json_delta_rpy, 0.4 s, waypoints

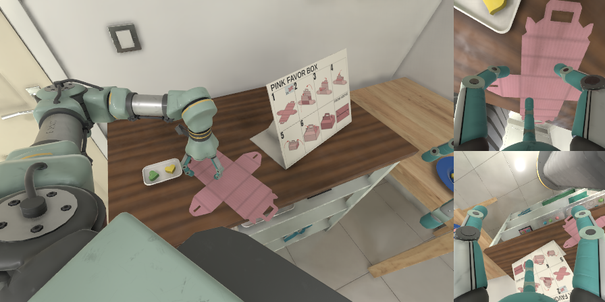R 416 -176 309, 0 0 -100, 0 100 0, 142, tips 0 -82 147, 71 41 147, -71 41 147. L 378 312 65, 0 0 -100, 91 41 0, 81, tips 0 54 147, 39 -23 147, -40 -23 147. Base. Head 33 49. Camera 91 44 590, 55 36 -75, 54 -84 0

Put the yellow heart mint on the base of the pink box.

{"right": {"position": {"x": -0.1, "y": 0.0, "z": -0.1}, "rotation": {"roll": 0.0, "pitch": -0.1, "yaw": 0.0}}, "left": {"position": {"x": -27.1, "y": 80.3, "z": 6.1}, "rotation": {"roll": 0.1, "pitch": 0.2, "yaw": 3.7}, "grip": 0.37, "thumb": {"thumb_x": 0.0, "thumb_y": -17.5, "thumb_z": 0.0}, "index": {"index_x": -10.9, "index_y": 6.4, "index_z": 0.1}, "middle": {"middle_x": 10.9, "middle_y": 6.4, "middle_z": 0.1}}, "base": {"forward": 0.1, "left": -0.1, "turn_left": 0.0}, "head": {"pan": -0.1, "tilt": 0.0}}
